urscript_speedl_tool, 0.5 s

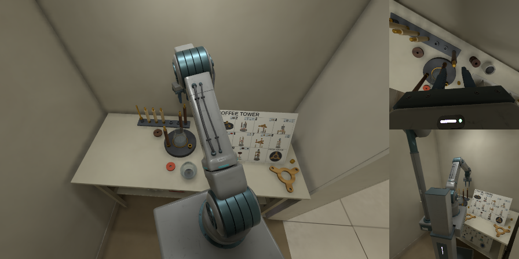R -60 628 716, 0 100 0, 88 0 48, 36. Base. Head -19 52. Camera 861, 0 79 62, 100 0 0

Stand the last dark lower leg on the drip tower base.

speedl(in_tool([0.004, 0.002, 0.020, 0.01, -0.01, 0.00]), a=5)
rq_move(171)
set_base([0.000, 0.000, 0.000])
set_head([0.00, 0.00])
